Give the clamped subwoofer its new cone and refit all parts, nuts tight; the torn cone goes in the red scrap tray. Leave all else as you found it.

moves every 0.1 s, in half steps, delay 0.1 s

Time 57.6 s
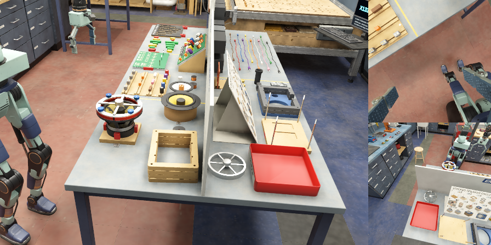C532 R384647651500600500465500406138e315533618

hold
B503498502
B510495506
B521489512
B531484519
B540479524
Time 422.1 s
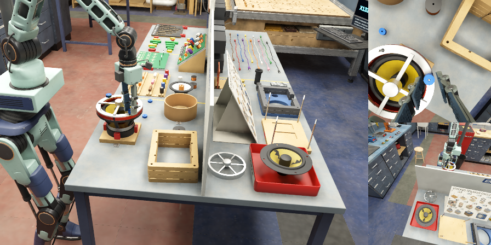C532 R453666542500600500575500434034e386538547

R500500498500382500500
R500500498500384500500
R500500500500384500500
R500500500500384500500
R498502500500386500500
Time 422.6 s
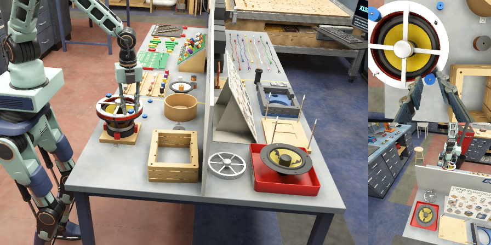C532 R453666542500600500592500538034e384540539

R498502500500422500500
R500500500500470500500
hold
hold
R500500500500500500483
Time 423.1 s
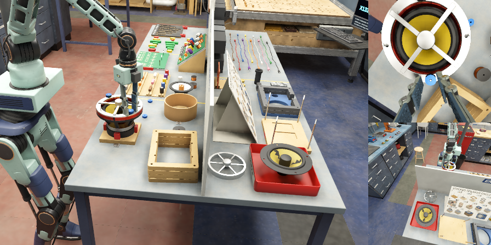C532 R453666542500600501566500576034e384542534

hold
hold
hold
hold
hold
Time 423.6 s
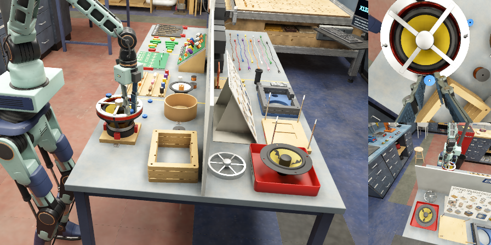C532 R454666542500600501565499576023e384542534

R497500497500504500500
R495500497500538500490
R496500499500582500500
R496500501500606500500
R494500501500612500500
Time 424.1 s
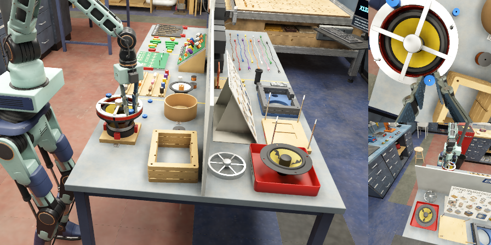C532 R453667542501600500589499545023e384541537

R497500503500612500500
R497500505502612500500
R497498505502612500500
R498498507502610500500
R500498506502588500500
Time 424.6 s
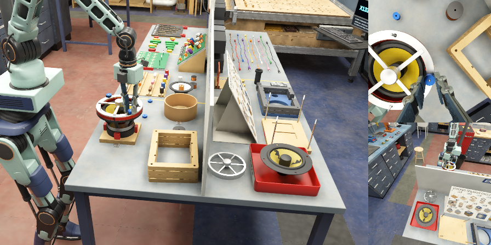C532 R453667542500600500584500446023e385538545

R500498508502558500500
R500498508502544500500
R500498508502540500500
R502498508502540500500
R502498508502540500500
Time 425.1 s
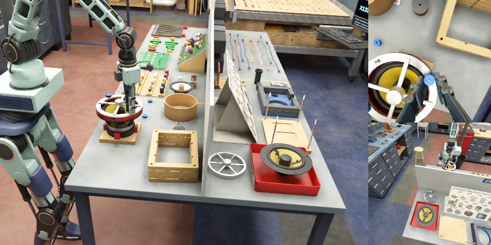C532 R453667542500600500547499412023e386538549

R502498508502532500500
R502498510502522500500
R502498510502516500500
R502498510502516500500
R502498510502516500500
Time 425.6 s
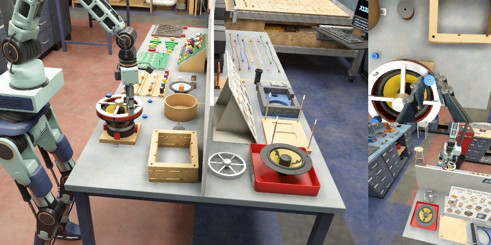C532 R453667542500600499527499404023e387538551

R502498510502514500500
R504498509502514500500
R504498509502516500500
R504498509502516500500
R504498509502514500500
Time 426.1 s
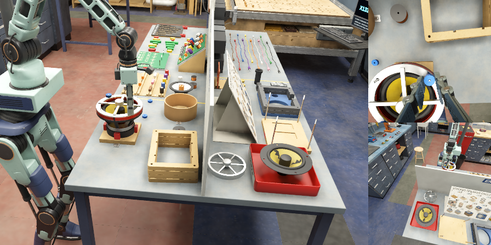C532 R453667542500600499514500401023e387538552

R504498509502514500500
R504498509502516500500
R504498509502516500500
R504498509502516500500
R500500502500500500500
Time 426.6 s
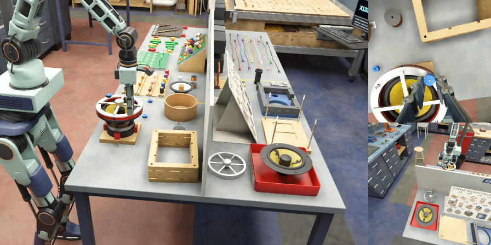C532 R453667542499600500504500400023e388538552

hold
hold
hold
hold
R500500502500498500513
hold
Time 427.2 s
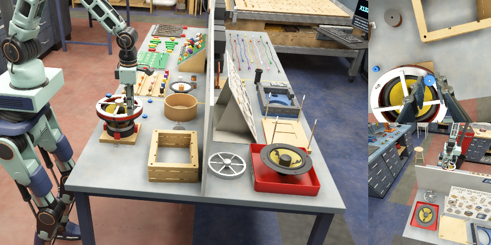C532 R453667542499600499503499400023e388538552

hold
hold
hold
R500490500500502500500
R500474502502504500500
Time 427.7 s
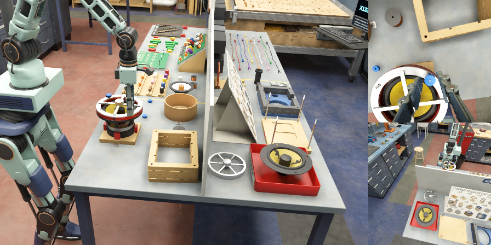C532 R453667542499600499504499400036e388538552

R503466522501508498500
R506470550500516500500
R511480584500526500500
R518490611500532500500
R519496625500536500500
